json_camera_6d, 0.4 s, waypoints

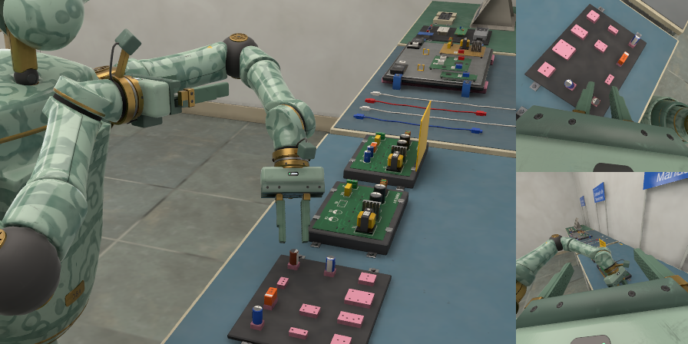R -98 -133 1118, 69 -22 69, 72 18 -67, 110. L 63 112 1277, 2 97 -25, -100 1 -4, 29. Base. Camera 1541, 1 -92 -40
{"right": {"position": [-0.098, -0.133, 1.118], "rotation": [-0.020, -0.958, -0.288, 0.722, 0.185, -0.667], "gripper": 0.110}, "left": {"position": [0.063, 0.112, 1.277], "rotation": [0.041, -0.249, -0.968, -0.999, 0.006, -0.043], "gripper": 0.029}, "base": [0.000, 0.000, 0.000]}

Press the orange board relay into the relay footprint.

{"right": {"position": [-0.099, -0.133, 1.118], "rotation": [-0.021, -0.957, -0.288, 0.723, 0.185, -0.666], "gripper": 0.110}, "left": {"position": [0.030, 0.160, 1.203], "rotation": [-0.228, -0.262, -0.938, -0.954, -0.131, 0.269], "gripper": 0.029}, "base": [0.000, 0.000, 0.000]}
